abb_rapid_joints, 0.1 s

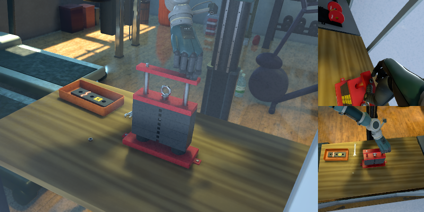R joints 109 28 -134 117 -139 31 -101, 479 15 1077, 0 0 -100, 74 67 0, 12, tips 17 28 107, 17 66 108, 6 43 74, -10 40 66, -21 39 59. Torso joints 885. Base. Camera 1184 241 1395, -80 -35 -49, -44 90 7
MoveAbsJ [108.9,27.5,-134.3,117.0,-138.9,31.3,-101.4], vmax, fine, tool0;
g_MoveTo 11.7;
Set_thumb [17.2,28.0,106.7];
Set_index [17.3,66.3,107.9];
Set_middle [5.9,43.0,73.8];
Set_ring [-10.0,40.2,65.8];
Set_little [-21.3,39.0,59.2];
Set_torso [885.1];
Set_base [0.0,0.0,0.0];

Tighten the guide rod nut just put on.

MoveAbsJ [108.8,27.7,-134.2,116.9,-139.0,31.5,-101.1], vmax, fine, tool0;
g_MoveTo 10.6;
Set_thumb [17.2,29.6,106.7];
Set_index [17.2,64.6,107.9];
Set_middle [5.8,43.2,73.2];
Set_ring [-10.0,40.3,66.0];
Set_little [-21.0,39.0,59.2];
